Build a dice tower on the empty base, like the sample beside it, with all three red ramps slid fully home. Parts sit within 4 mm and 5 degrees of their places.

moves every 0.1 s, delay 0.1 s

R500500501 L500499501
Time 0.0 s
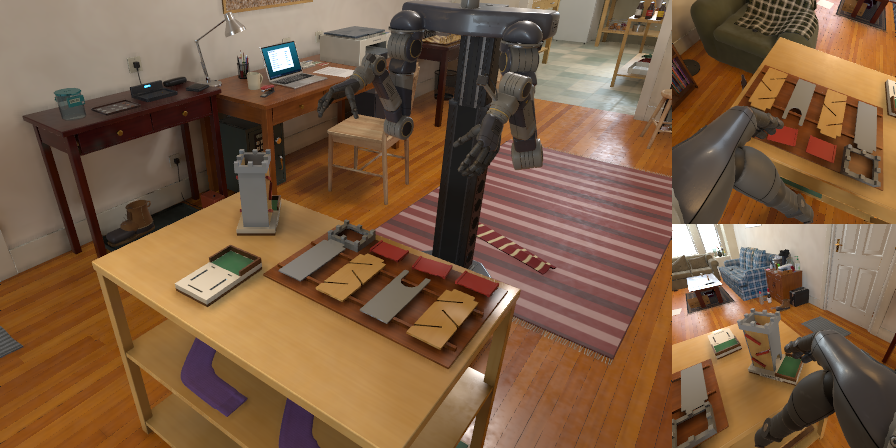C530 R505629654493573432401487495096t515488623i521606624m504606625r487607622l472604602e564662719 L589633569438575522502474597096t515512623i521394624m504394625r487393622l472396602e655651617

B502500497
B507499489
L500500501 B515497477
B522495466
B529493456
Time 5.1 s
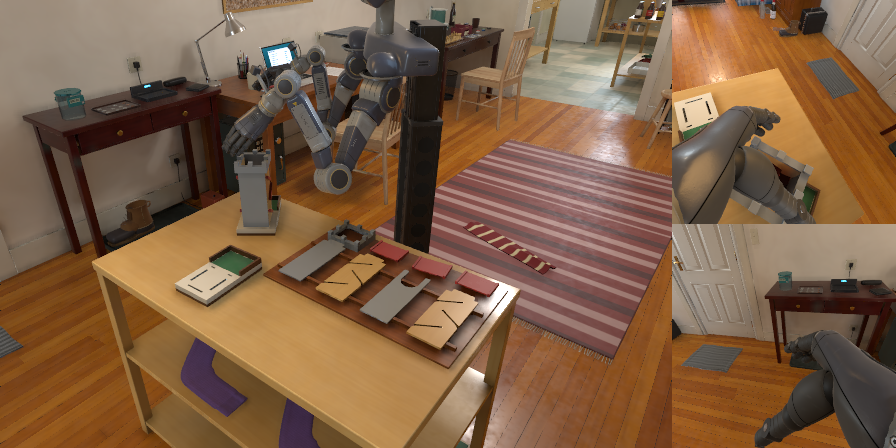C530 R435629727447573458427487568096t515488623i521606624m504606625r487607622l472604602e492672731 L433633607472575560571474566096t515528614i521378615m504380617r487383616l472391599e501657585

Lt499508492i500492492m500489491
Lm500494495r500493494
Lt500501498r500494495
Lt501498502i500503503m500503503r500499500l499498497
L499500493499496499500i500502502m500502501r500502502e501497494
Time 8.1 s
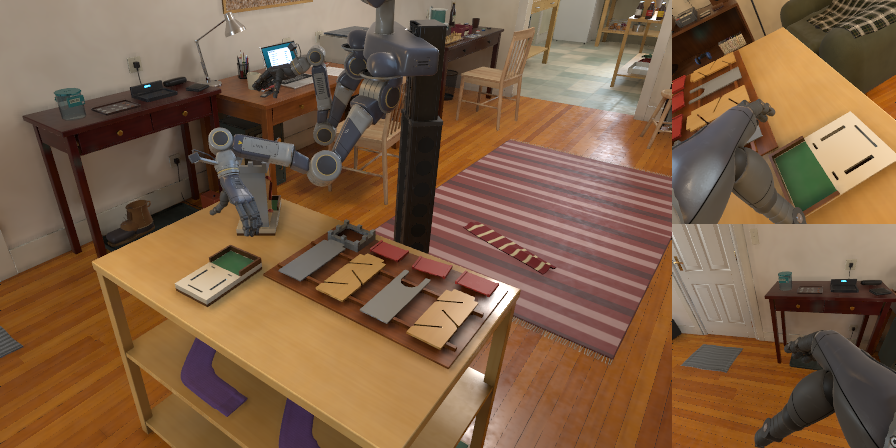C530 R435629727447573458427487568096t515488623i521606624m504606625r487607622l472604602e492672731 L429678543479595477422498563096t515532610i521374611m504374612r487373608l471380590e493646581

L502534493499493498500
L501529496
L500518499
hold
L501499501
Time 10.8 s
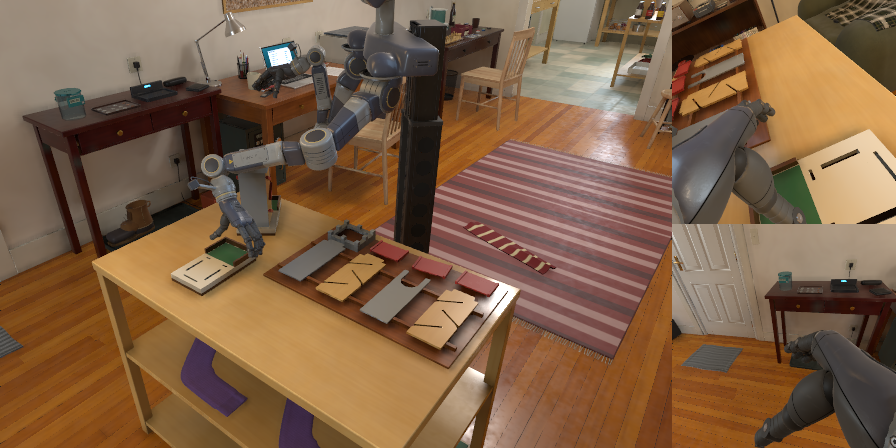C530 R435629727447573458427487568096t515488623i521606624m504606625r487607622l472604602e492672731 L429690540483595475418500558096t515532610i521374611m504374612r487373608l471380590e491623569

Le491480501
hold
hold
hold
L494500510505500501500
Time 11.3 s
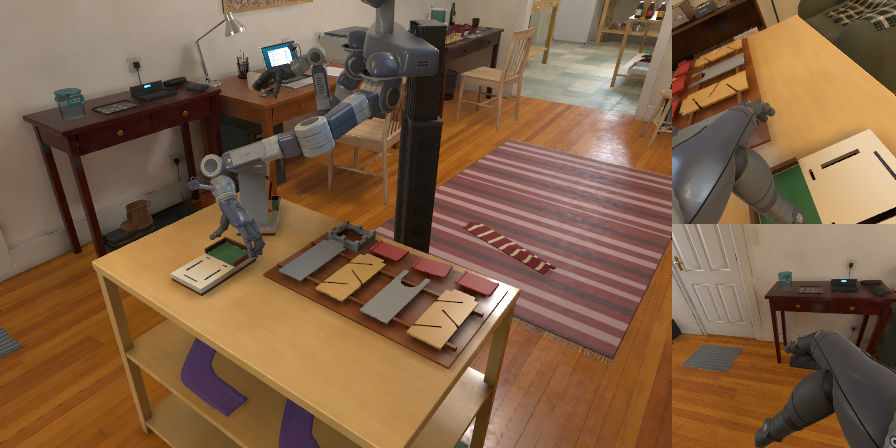C530 R435629727447573458427487568096t515488623i521606624m504606625r487607622l472604602e492672731 L429690540483595475418500558096t515532610i521374611m504374612r487373608l471380590e489618569

L487502520510501501500
L485503523511501501500
L488502520510501500500
L493501512506501500500
hold
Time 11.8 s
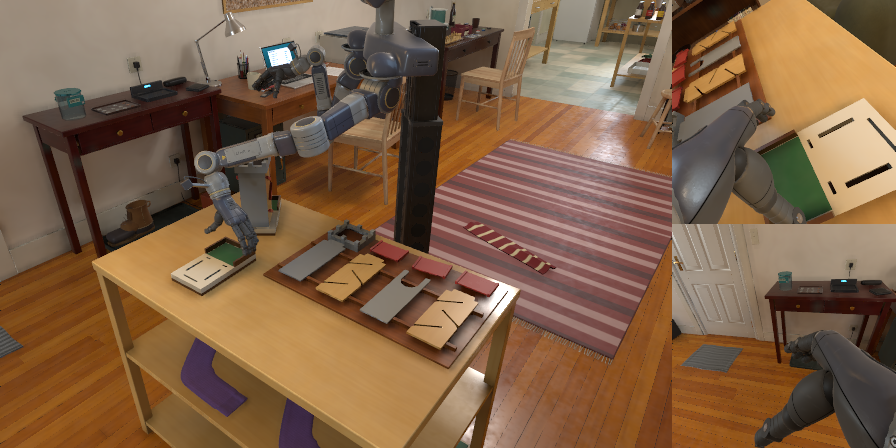C530 R434629727447573458427487568096t515488623i521606624m504606625r487607622l472604602e492672731 L423692550482598491419490558096t515532610i521374611m504374612r487373608l471380590e485619573

L501499501
hold
L501500501e497497502
L501507500
L500513500
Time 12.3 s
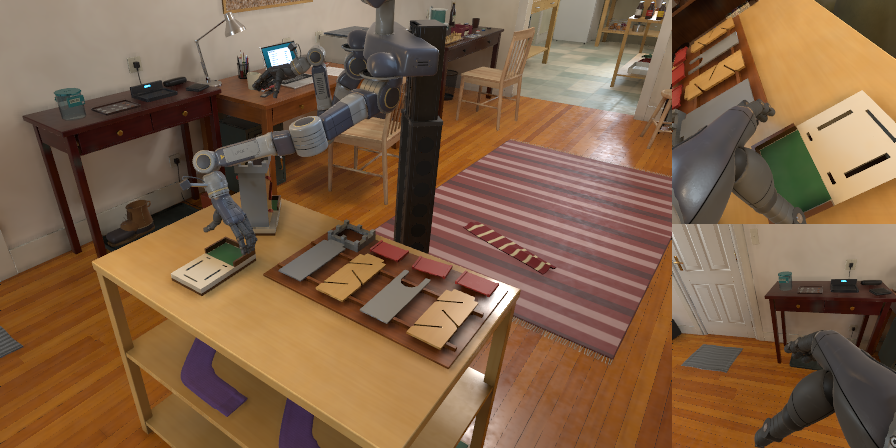C530 R435629727447573458427487568096t515488623i521606624m504606625r487607622l472604602e492672731 L422692550481598491419490558096t515532610i521374611m504374612r487373608l471380590e484619574

L499517500
L499517501
L500515500
L500513501
L500507500
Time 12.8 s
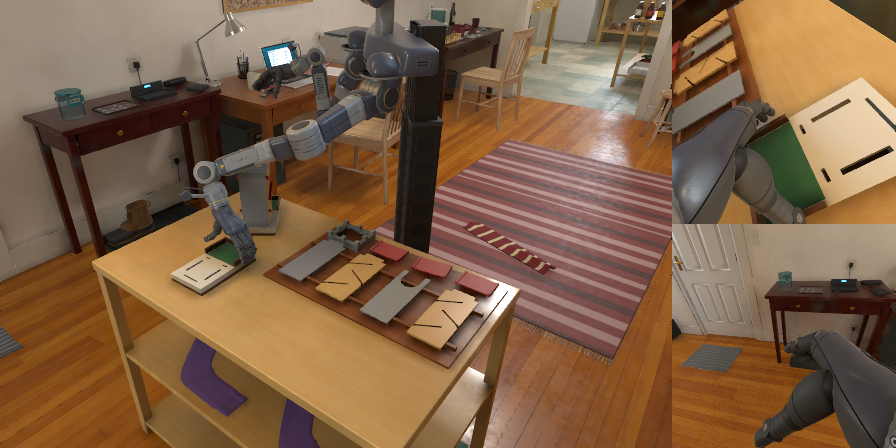C530 R435629727447573458427487568096t515488623i521606624m504606625r487607622l472604602e492672731 L422701550481598492419490558096t515532610i521374611m504374612r487373608l471380590e482624578

hold
L501499501
Lt500498503i500505504m500505504r500505504l501505505
Lt500496503r500506504l501506505
Lt500496503i500506504m500506504r500506504l501501501
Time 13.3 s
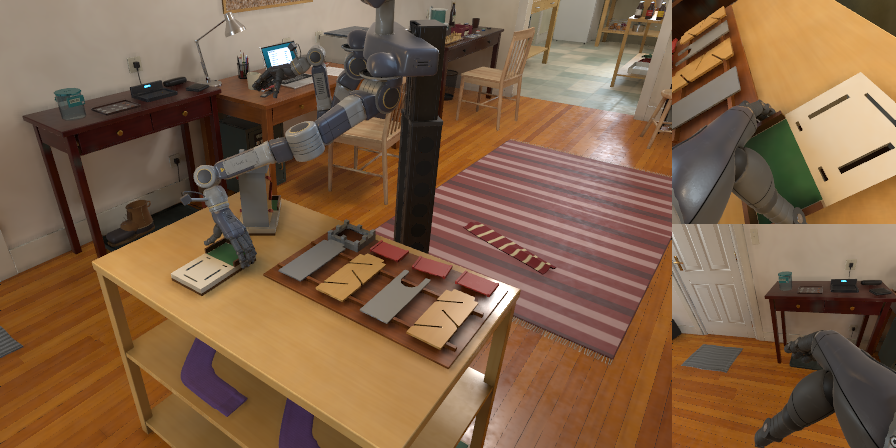C530 R435629727447573458427487567096t515488623i521606624m504606625r487607622l472604602e492672731 L422703550481598491419490558096t515530612i521378614m504377615r487377611l472383593e482625579

L501499501t500497502i500506504m500505504r500506504l500499499
Lt500498502m500505504
Lt500498501i500499500m500505503r500504503
Lt500496502m500506503r500504503
Lt500495502m500505503r500505503
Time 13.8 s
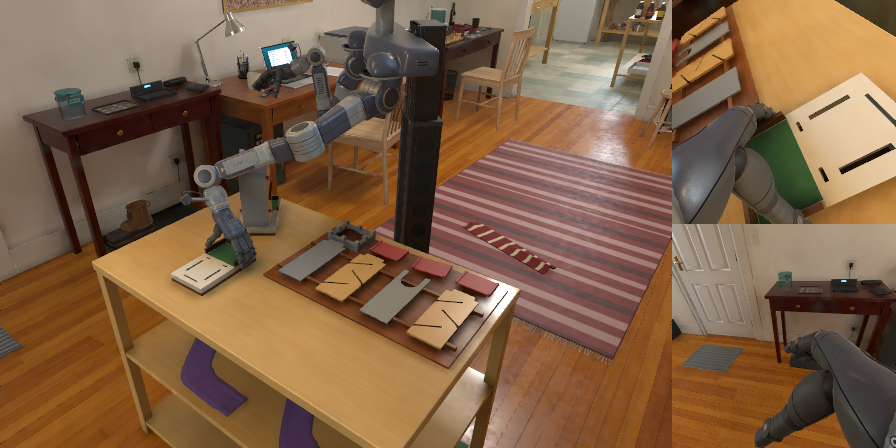C530 R435629727447573458427487567096t515488623i521606624m504606625r487607622l472604602e492672731 L422703550481598491419490558096t515525616i521380616m504385621r488384617l472382592e482625578

Lt500493504i500504502m500501500r500501500
Lt500485506i500511504m500505500r500503501l500501501
Lt501473508i500516506m500509501r500505502
Lt501468508i499516506m500511502l500502502
Lm500512503r500506502
Ll500502502
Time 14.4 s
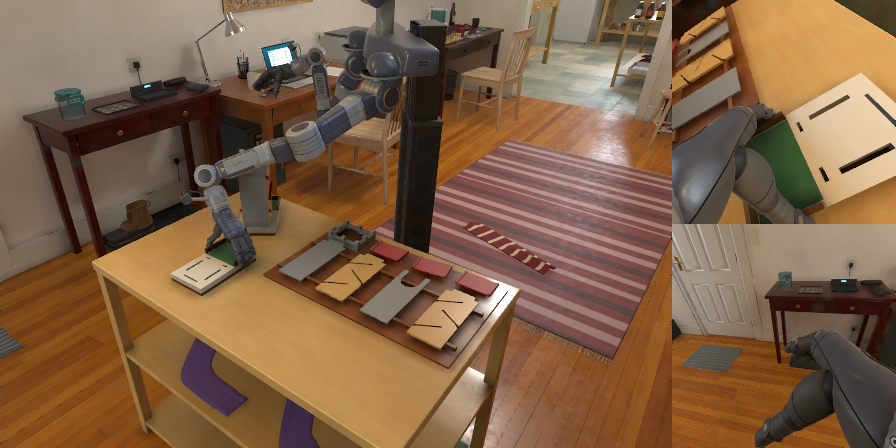C530 R435629727447573458427487568096t515488623i521606624m504606625r487607622l472604602e492672731 L422702550481598491419490558096t516522617i521385617m504385620r487385617l472383593e482625578

Li500515506
L501500501501499500500l500502502
hold
hold
L501501496500505501500
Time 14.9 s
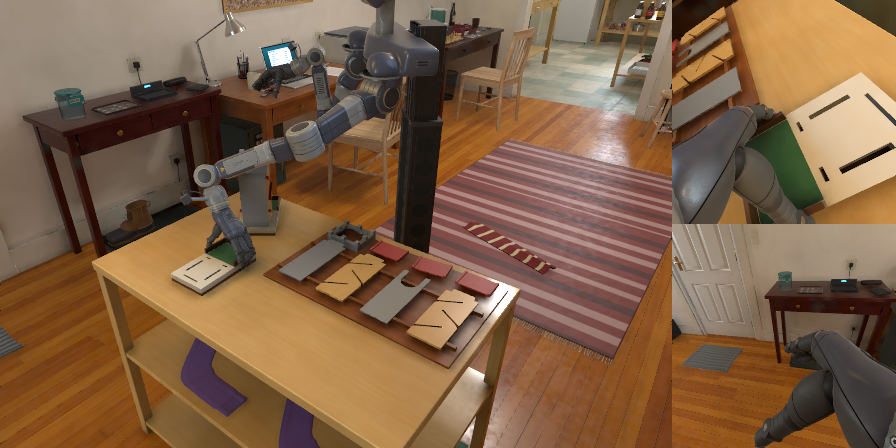C530 R435629727447573458427487568096t515488623i521606624m504606625r487607622l472604602e492672731 L422702550482598492419490558096t515521618i521384618m504385621r487385617l472384593e482625578

L501501491500510501500
L501500487500513500500t497470507m501512502
L501500485501515501500
L501500484501517501500t494470507r501504502
L501500485500517501500e512496486
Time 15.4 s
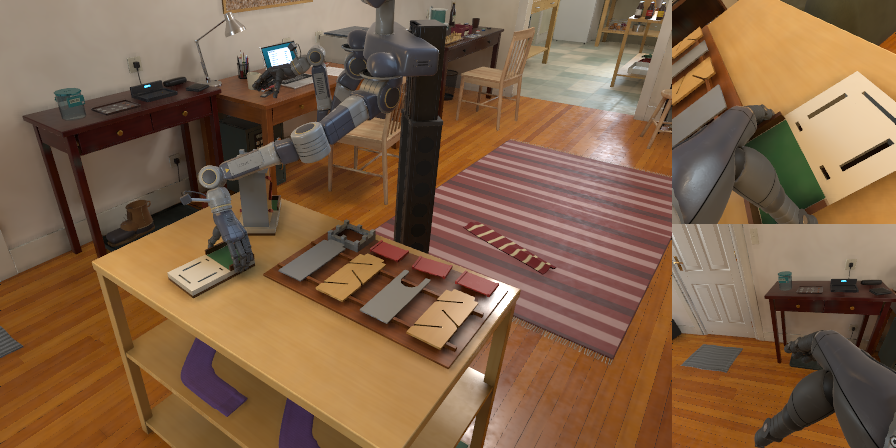C530 R435629727447573457427487568096t515488623i521606624m504606625r487607622l472604602e492672731 L422702544481598496435490575096t518521618i519384618m503386621r487386617l472385594e487624572

L501500486500517501500e513494486
L501500487501516501500e513496487
L501500487501516501500t494471507i502516505m502512502r501506502e513498488
L501501486501517501500e513498489
L501501486501517500500
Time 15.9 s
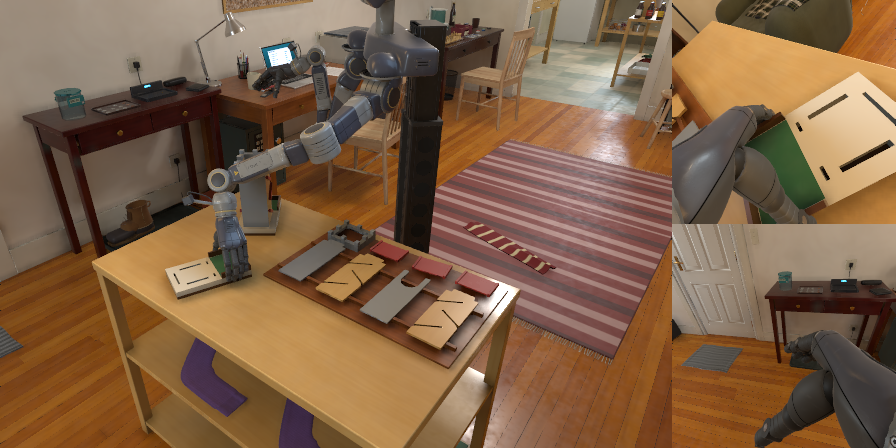C530 R435629727447573457427487567096t515488623i521606624m504606625r487607622l472604602e492672731 L422702537480598502459490591096t517522618i520386618m503386621r487386617l472385594e494621566

L501500487500517500500t493470507i502514505r501505502
L502500487500517501500
L503500486501516501500
L505500485501516501500
L506500485501517501500
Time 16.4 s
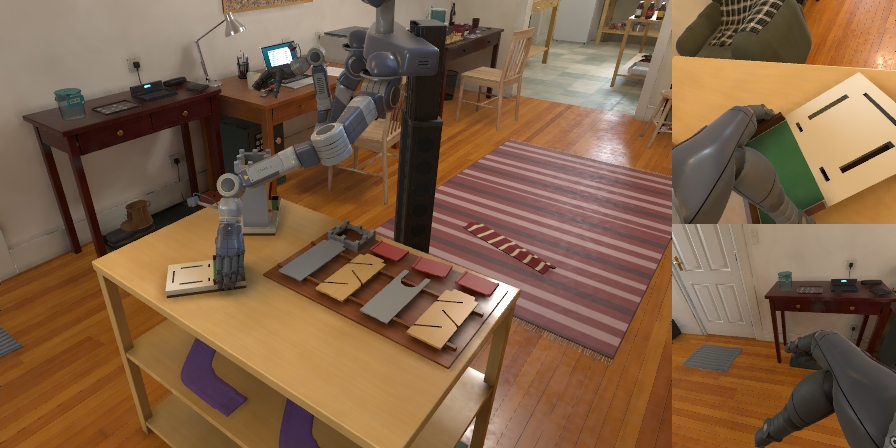C530 R435629727447573457427487567096t515488623i521606624m504606625r487607622l472604602e492672731 L423702530481598508487490599096t516522618i520386618m504386621r488386617l472385594e502621561

L507500486500517500500
L507500486500516500500t493470507i502513505e515498492
L509500485501516500500e516498492
L510500485501516500500e518500493
L511500485501516501500e519502494
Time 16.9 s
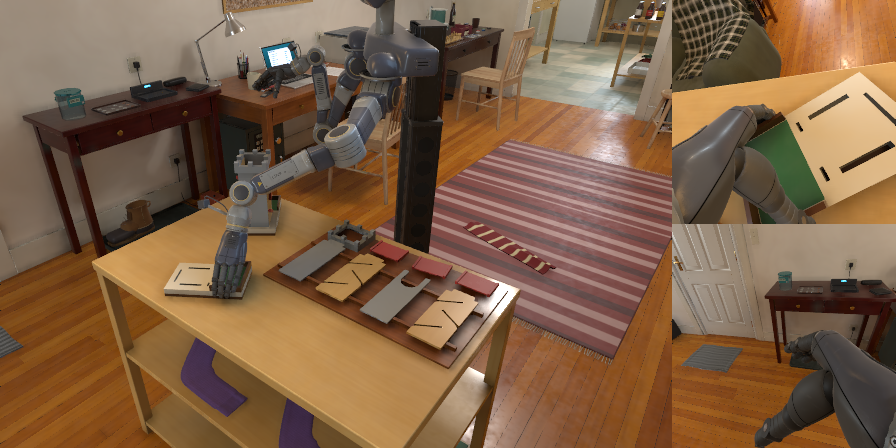C530 R435629727447573458427487568096t515488623i521606624m504606625r487607622l472604602e492672731 L427702522485598513516490598096t516522618i521385618m504386621r488386617l472385594e511620556

L512500485501516501500
L514501484500516500500
L515501483500516500500
L519500480501516500500
L525500478501515500500
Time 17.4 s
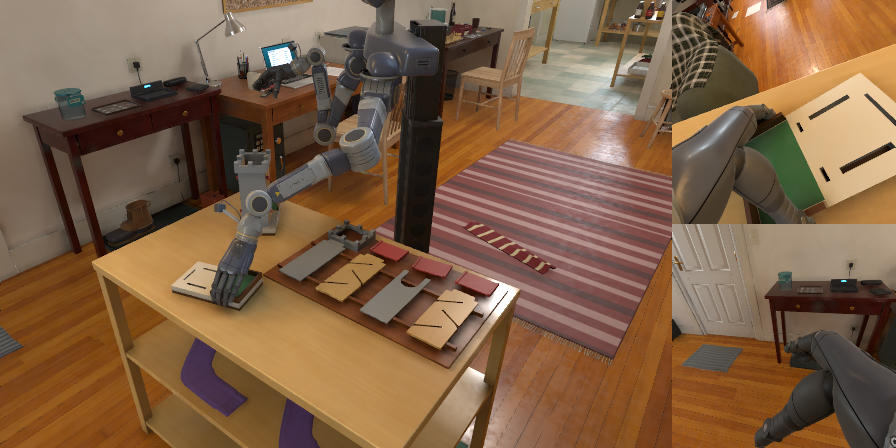C530 R435629727447573458427487568096t515488623i521606624m504606625r487607622l472604602e492672731 L434702513489598517544490589096t515522618i522386618m504386621r489386617l472385594e521622554

L532500475500513500500t493471507r499506502l499500500
L537501474500511499500
L540501474500508499500e522507499
L541501476501506500500e522505500
L542500476501503500500t495471507m500512503
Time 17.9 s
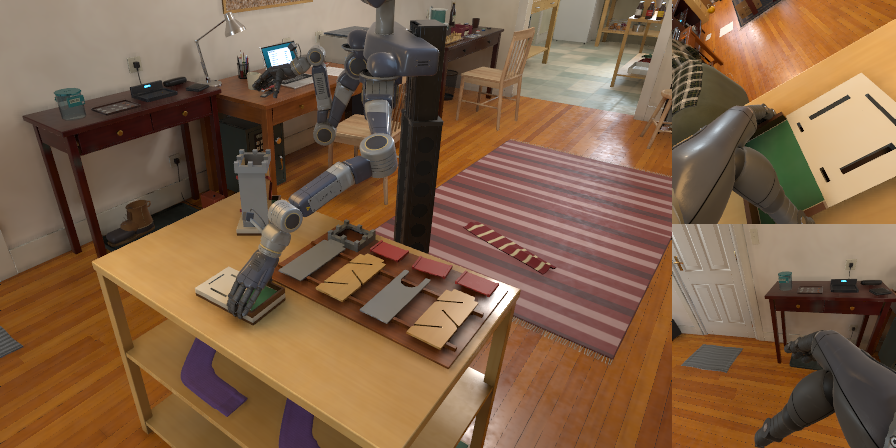C530 R435629727447573458427487568096t515488623i521606624m504606625r487607622l472604602e492672731 L452702500492598518560490579096t515522617i522386618m505386621r488386617l472385594e534626553

L543501478
L543501479
L543501479
L543501479
L543501479
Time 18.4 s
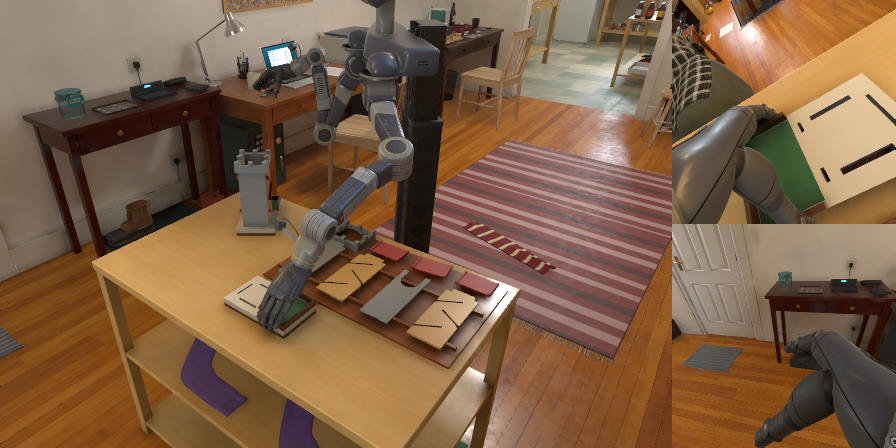C530 R435629727447573458427487568096t515488623i521606624m504606625r487607622l472604602e492672731 L473702489492598518561490579096t515523617i523386618m505386621r488386617l472385594e544629555

L537501482e507501501
L529501487t496472507i499512504e504499500
L518501493
hold
hold
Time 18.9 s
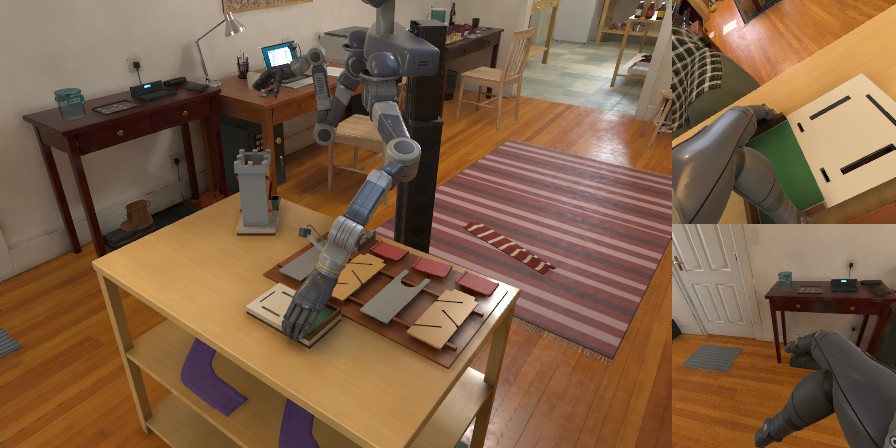C530 R435629727447573458427487568096t515488623i521606624m504606625r487607622l472604602e492672731 L484702483492598518561490579096t515523617i522386618m505387621r488386617l472385594e547629555

hold
L501499501500500500500t497472507l500501500
hold
hold
hold
hold
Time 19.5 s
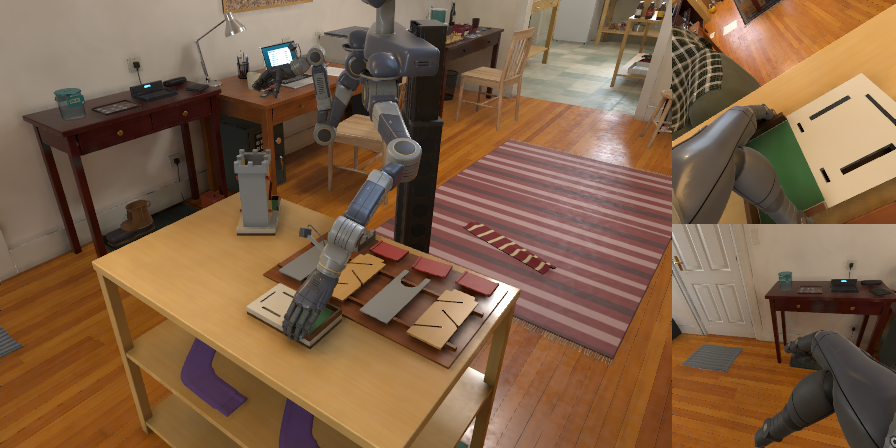C530 R435629726447573458427487567096t515488623i521606624m504606625r487607622l472604602e492672731 L484702482492598518561490579096t515523617i522386618m505387622r488387617l472386595e547629555

Lt500478507i499508503m500509502r500504502
Lt500495502i500502501m500502500r500501501
Lt499501499i500499499m500499499r500499499l500499499
Lt502502498i500498498m500498498r500498498l500497498
Lt499503498i500497498m500497498r500496497l500497497
Lt500504497i500495497m500495496r500494496l499496496
Lt496505496i500493495m500492494r500493495l499496496
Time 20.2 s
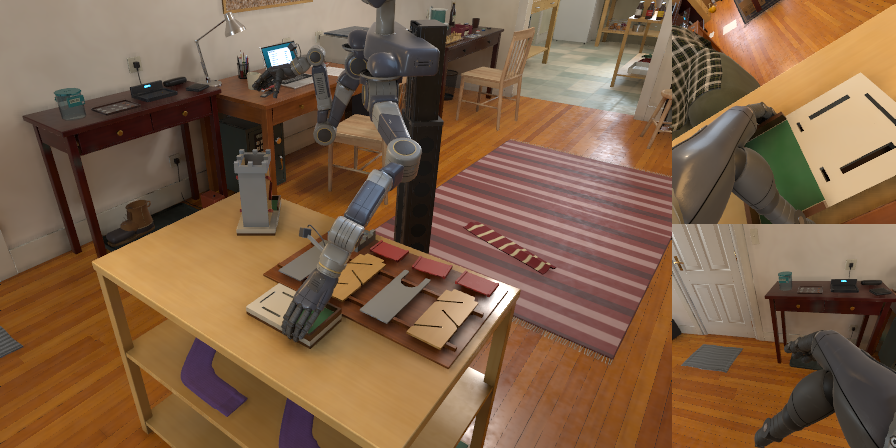C530 R435629726447573458427487567096t515488623i521606624m504606625r487607622l472604602e492672731 L484702483492598518561490579096t516527615i522382615m505383618r487382614l472383592e547629555

Lt499503498i500496498
L501496500i499498500m499497498r500497498l500499499
L503487500i499500501
L504477499501500500500
L504470498
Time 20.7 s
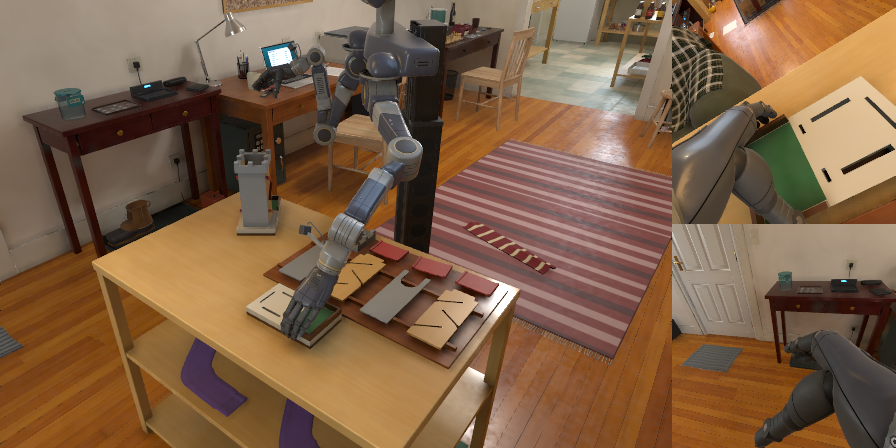C530 R435629726447573458427487568096t515488623i521606624m504606625r487607622l472604602e492672731 L485698482492598519561490579096t515530613i521378613m504377614r487377611l471380589e549627554

L501468499500500500500
L501472499
L502479500
L501489500e501492499
hold
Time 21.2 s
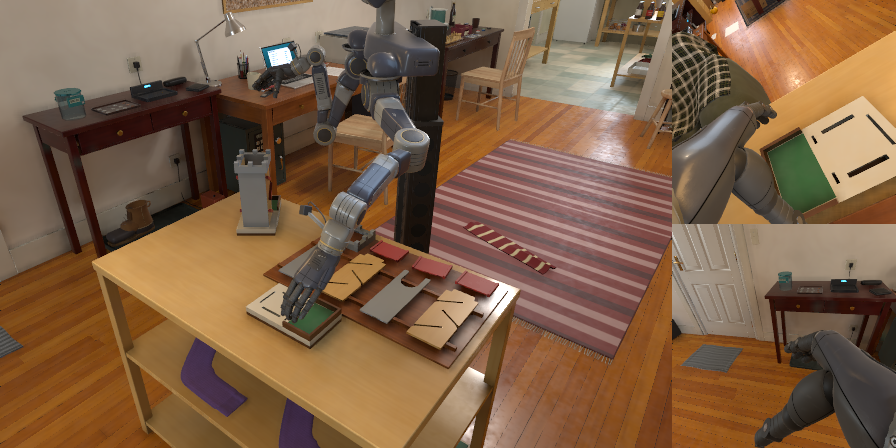C530 R435629726447573458427487568096t515488623i521606624m504606625r487607622l472604602e492672731 L485685481492598519561490579096t515530613i521378613m504377614r487377611l471380589e552621553

L501499501
hold
B499501501
B496506507
B491515517
B485525528
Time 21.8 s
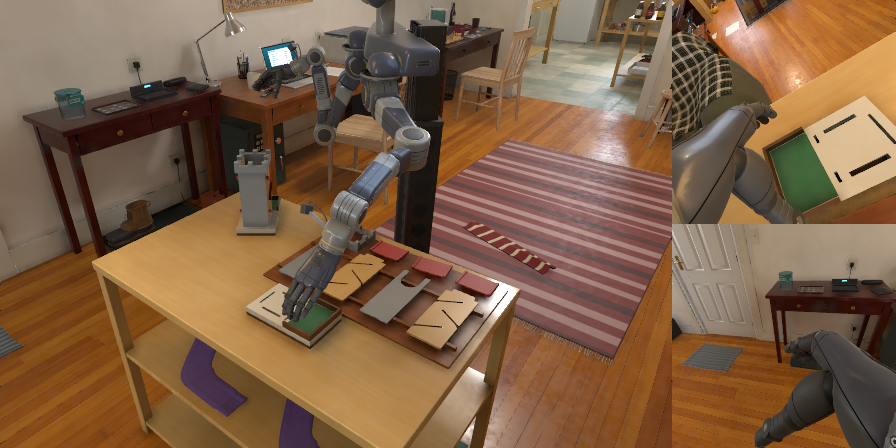C530 R435629724448573457426487567096t515488623i521606624m504606625r487607622l472604602e493672727 L489685479493598519560489579096t515530613i521378613m504377614r487377611l471380589e557620551

B479534538
B474541547
B469547555
B466551560
B464553562
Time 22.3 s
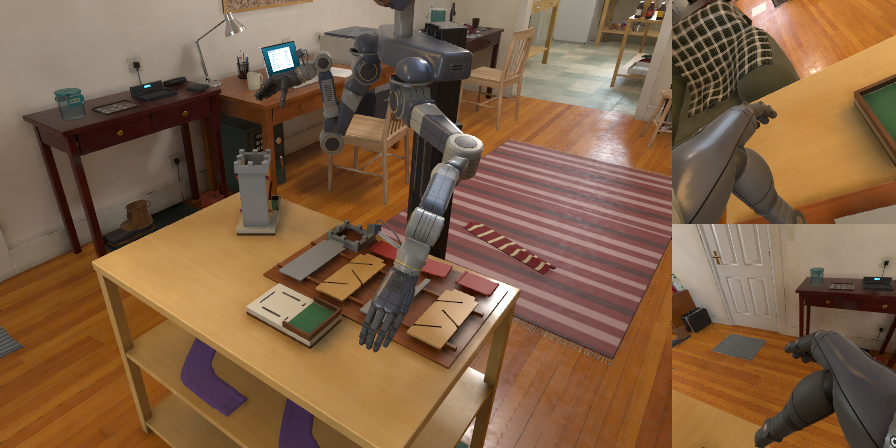C530 R446629684456573448416487553096t515488623i521606624m504606625r487607622l472604602e504672695 L542686452489598517545489588096t515530613i521378613m504377614r487377611l471380589e599620534

B464554563
B464553562
B467550559
B470545554
B474539546
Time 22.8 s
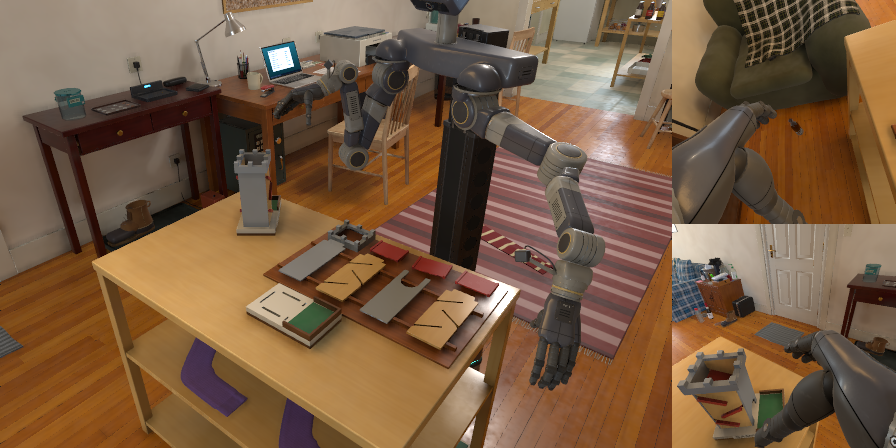C530 R473629635469573440406486532096t515488623i521606624m504606625r487607622l472604602e525672660 L619686431485598515524489597096t515530613i521378613m504377614r487377611l471380589e654620524

B479532537
B486524527
B492514517
hold
hold
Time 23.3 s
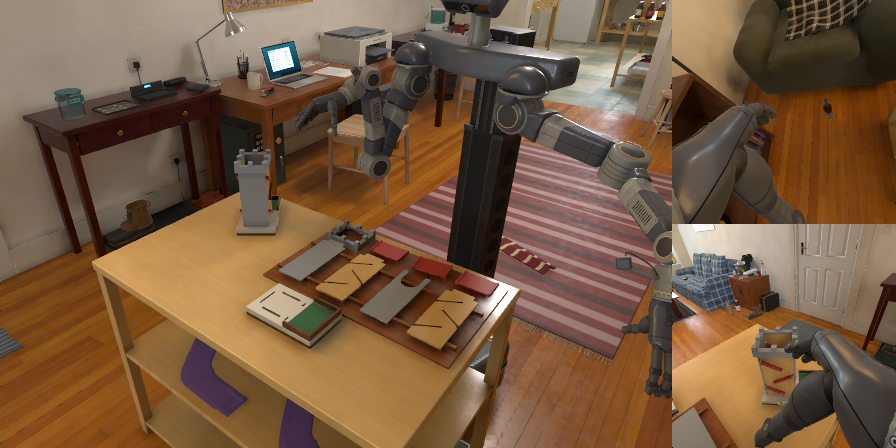C530 R488629614475573437403486522096t515488623i521606624m504606625r487607622l472604602e535672648 L656686428483598513513489599096t515530613i521378613m504377614r487377611l471380589e677620525

hold
hold
hold
hold
hold
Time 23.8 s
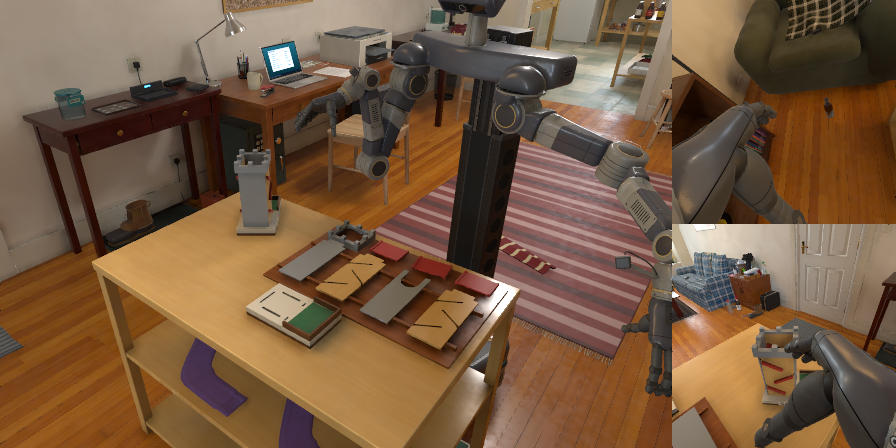C530 R488629615475573437403487522096t515488623i521606624m504606625r487607622l472604602e535672648 L655686429484598513513489599096t515530613i521378613m504377614r487377611l471380589e676620524

hold
hold
hold
Lt500499500
Lt500497502i499503502m500511503r500503501
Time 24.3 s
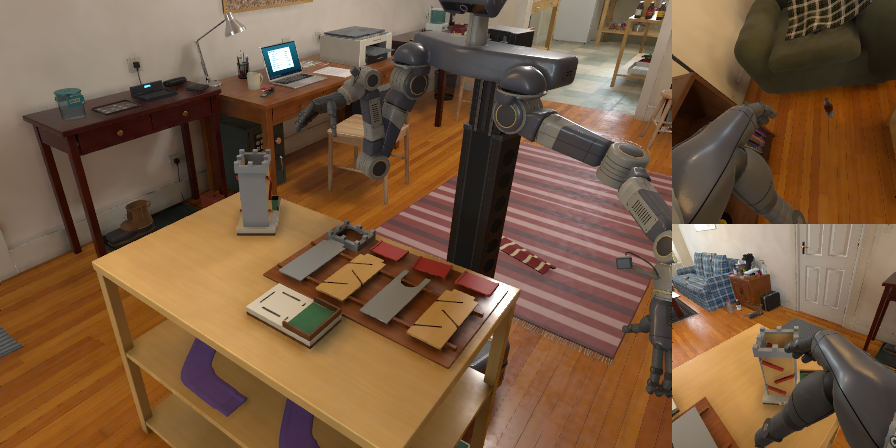C530 R487629615476573437403487522096t515488623i521606624m504606625r487607622l472604602e535672648 L655685429484598513513489599096t515530613i521378613m504377614r487377611l471380589e676620524

Lt503492506i497508507m500545501r500526506l500511509
Lt499487509i495513509m501569479r501569491l504548516
Lt499486507i496514507m502559464r502574463l507575493
Lt500490504m499531465r502548455l507563461
Lt500495502i498502501m500511482r501513469
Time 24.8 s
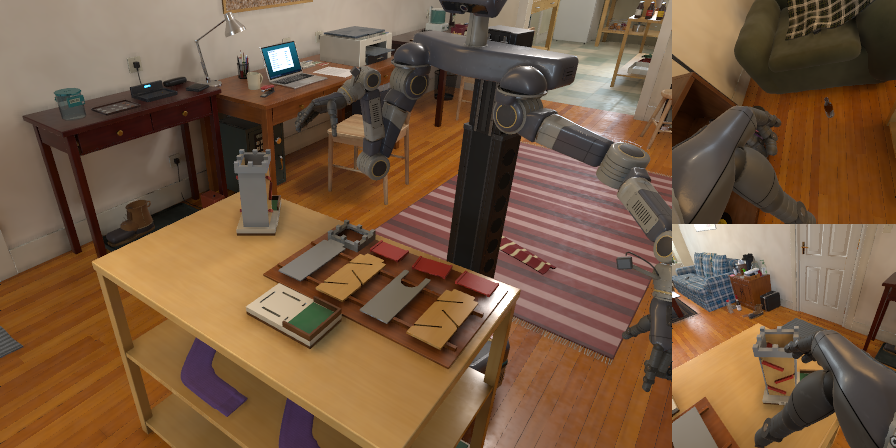C530 R487629615476573437403487522096t515488623i521606624m504606625r487607622l472604602e535672648 L655685429484598513513489599078t515515622i518393623m505450589r489454589l477447596e676620524

Li499501500m501503492r501502487
Lm501501495
Li499500500r501501497l501500498
Lr500500498l500500498
Ll500500498
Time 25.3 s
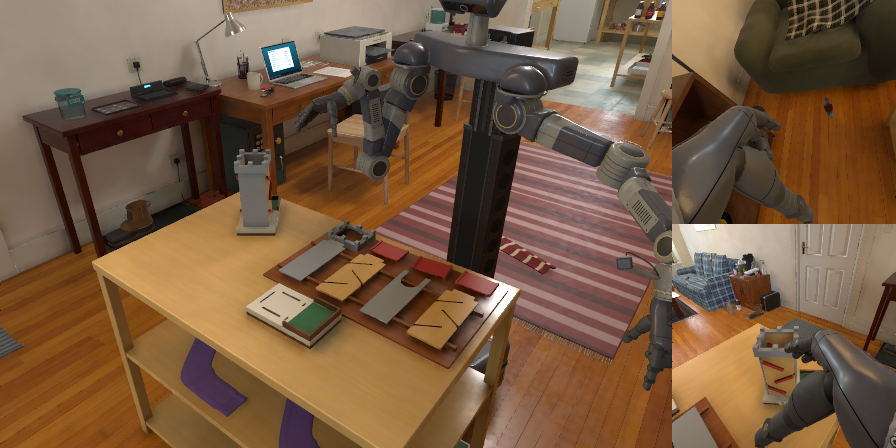C530 R487629615476573437403487522096t515488623i521606624m504606625r487607622l472604602e535672648 L655685429484598513513489599072t515512623i515394624m506456575r490460567l479462562e676620524

L499499502
L488499508498504500500l500500499
L475498515496510499500l500499499
L465497521494514499500
L458497525493516499500e512502513
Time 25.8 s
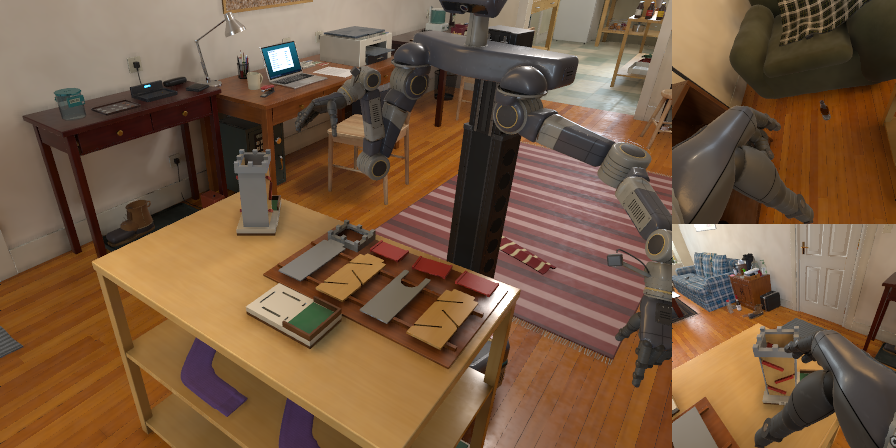C530 R488629615476573437403487522096t515488623i521606624m504606625r487607622l472604602e535672648 L648685432486598510523493597072t515512623i515394624m506456575r490460566l479461560e680622528

L455498527493517499500e510500511
L455498527493517499500
L455498527493517499500
L455498526493517499500
L455498526493518498500e499503500
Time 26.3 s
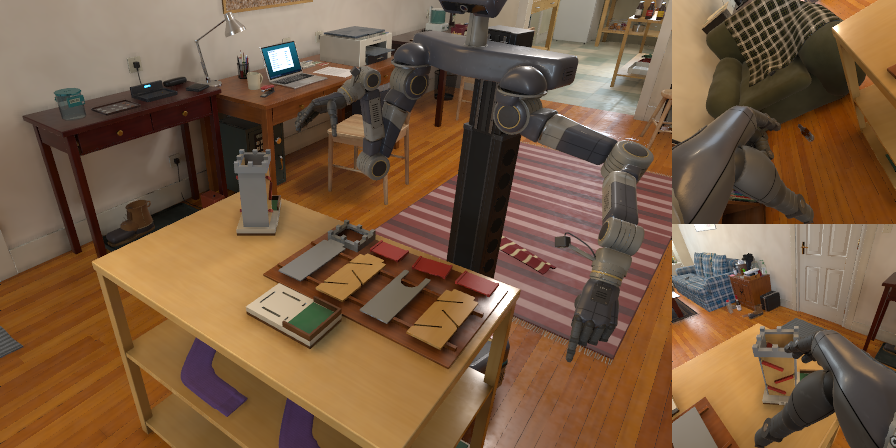C530 R487629615476573437403487522096t515488623i521606624m504606625r487607622l472604602e535672648 L623685446491600500552505585072t515512623i515394624m506456575r490460566l479461560e683624533

L455497527493518498500e497501497
L455498527493517499500e496502496
L456498527493517499500e494504495
L456498527493517499500e491504492
L455498526493517499500e489503490
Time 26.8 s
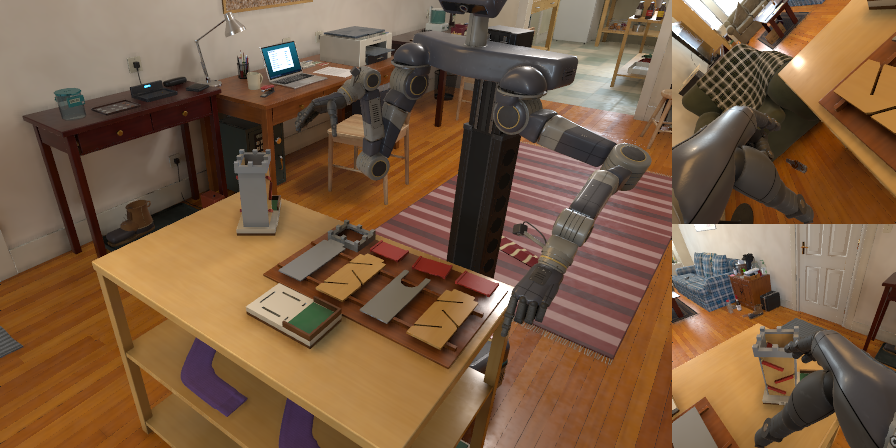C530 R487629615476573437403487522096t515488623i521606624m504606625r487607622l472604602e535672648 L599684459492599490577512562072t515512623i515394624m506456575r490460566l479461560e680625530

L455499526493517499500e487503488
L456498527493518499500e485502486
L456498527493518499500e483502485
L456498526493517499500e480501484
L456498527493517499500e477501483
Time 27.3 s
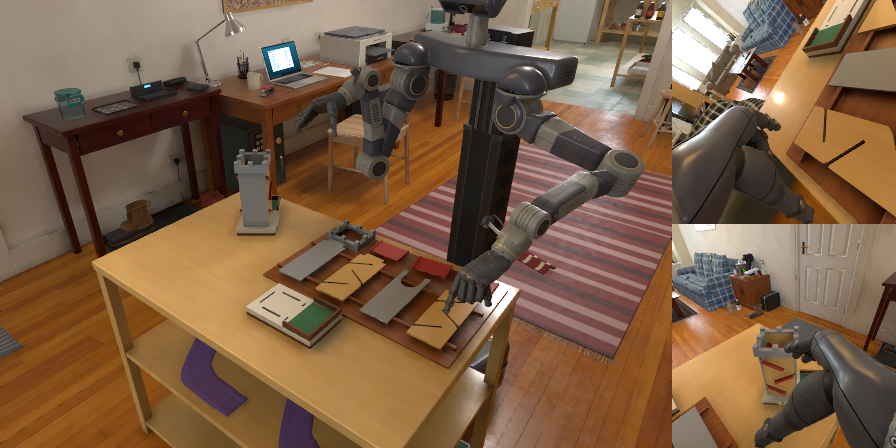C530 R487629615476573437403487522096t515488623i521606624m504606625r487607622l472604602e535672648 L574684473490597479593516531072t515512623i515394624m506456575r490460566l479461560e672626522

L456498527493517499500e475501483
L456499527493517499500e470501482
L456498526492517499500e469500483
L456498526492517499500e466499483
L456498526493517499500e464497484
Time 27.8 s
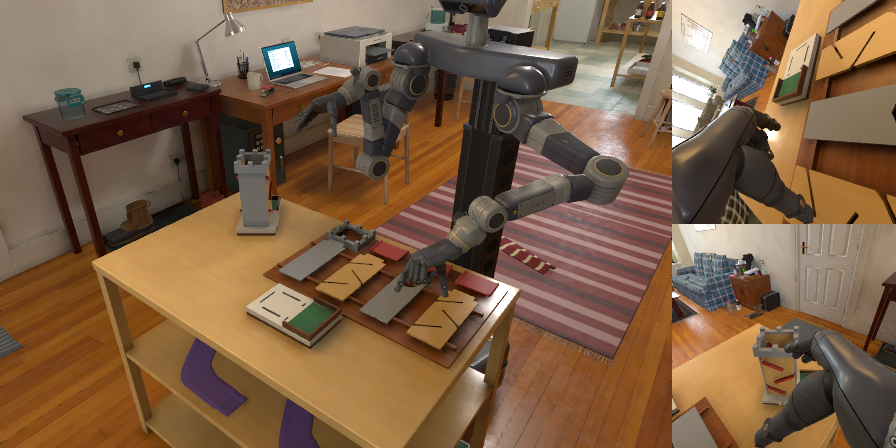C530 R487629615476573437403487522096t515488623i521606624m504606625r487607622l472604602e535672648 L549683486484594470599516497072t515512623i515394624m506456575r490460566l479461560e656625513

L457498526493517499500
L457498526493517499500
L457499526493517498500
L457498526492518498500e455494492
L456498526493518499500e454494495
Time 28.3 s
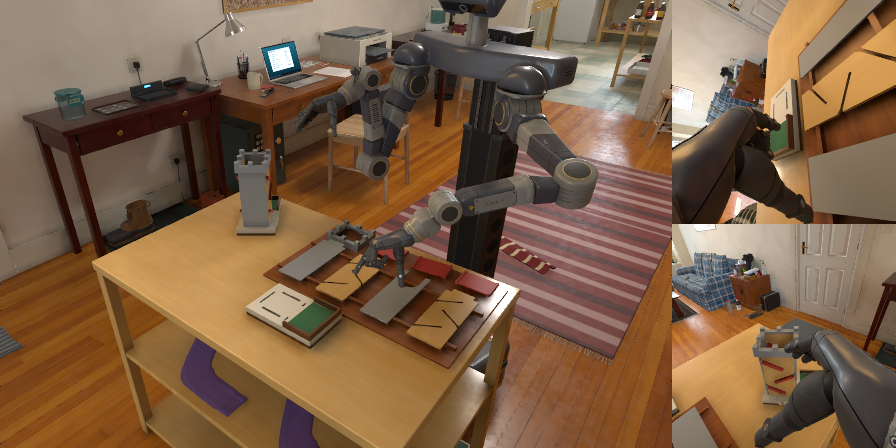C530 R487629615476573437403487522096t515488623i521606624m504606625r487607622l472604602e535672648 L524683499477591464593510464072t515512623i515394624m506456575r490460566l479461560e633623507

L457499526493517500500
L461506522494515500500
L468515517495512499500
L479522509496508499500
L491525502
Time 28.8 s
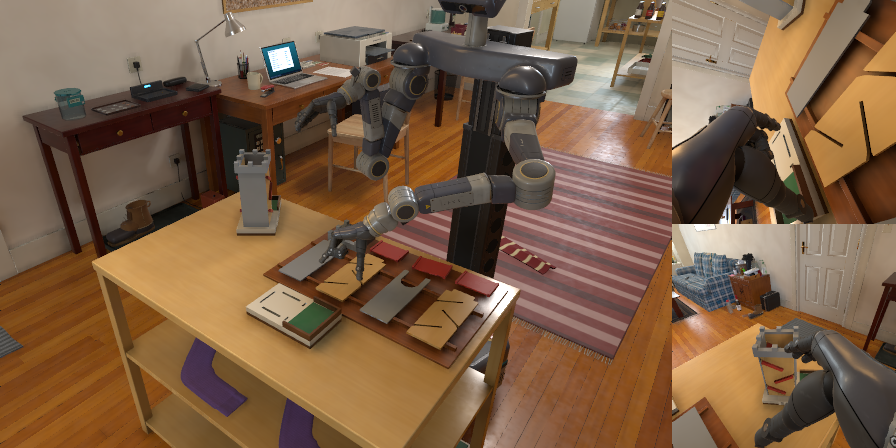C530 R487629615476573437403487522096t515488623i521606624m504606625r487607622l472604602e535672648 L503687510468587462579502439072t515512623i515394624m506456575r490459566l479461560e613627509

L498517499e495510505
Le498501501
hold
hold
L499510499
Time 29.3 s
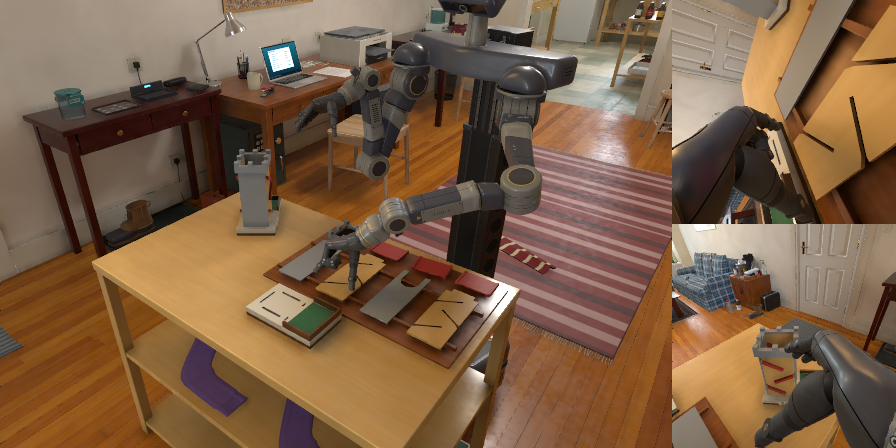C530 R487629615476573437403487522096t515488623i521606624m504606625r487607622l472604602e535672648 L501693510468587462578502438072t515512623i515394624m506456575r490460566l479461560e612629510

L498521497
L497524496
L497521496
L499512498500500501500
L501503500
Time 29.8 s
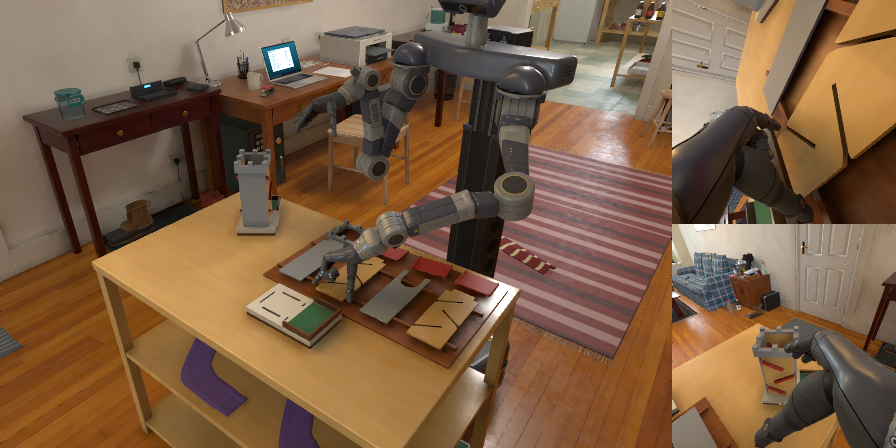C530 R487629615476573437403487522096t515488623i521606624m504606625r487607622l472604602e535672648 L500703508468587462578502438072t515512623i515394624m506456575r490459566l479461560e609637514

hold
L501499501
hold
Lt500496501i500510502
hold
Lt500495501i500508501
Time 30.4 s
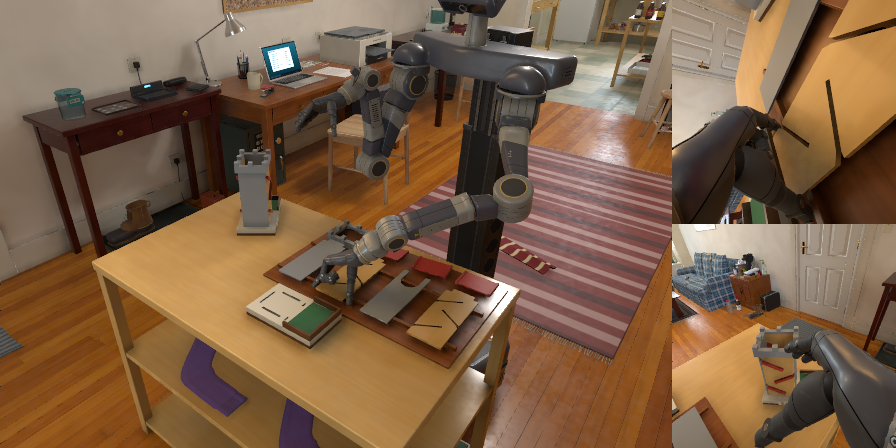C530 R487629615476573437403487522096t515488623i521606624m504606625r487607622l472604602e535672648 L500703508467586462578502438066t515510624i515401625m506456575r490459566l479461560e610637514

Lt500495501i500501500
Lt500489502i500509501m500500499r500500499l500500499
Lt500479503i500520502m500500497r500500497l501500497
Lt500472503i501529501
Lm500500497r500500497l501500497
Lt501473501i502529500m500500497r500500497l501500497
